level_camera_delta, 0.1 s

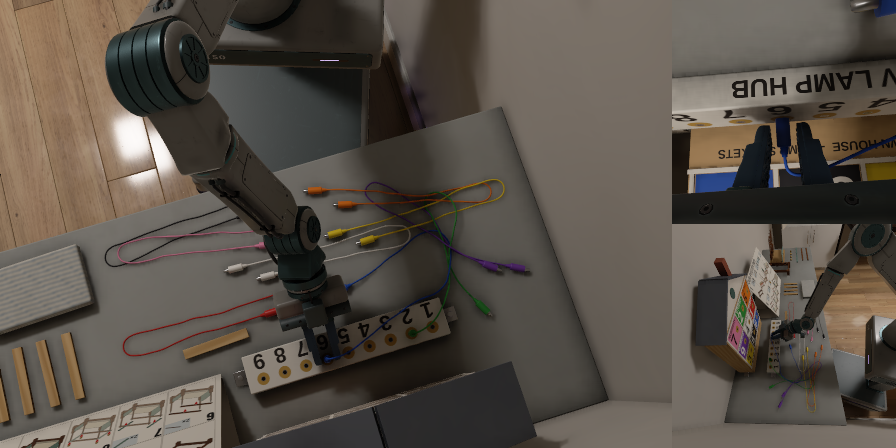R -23 1263 55, 22 57 -79, 96 1 28, 20. Camera 1309, -1 98 21, 100 1 0

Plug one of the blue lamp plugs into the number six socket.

R500502501500500500500
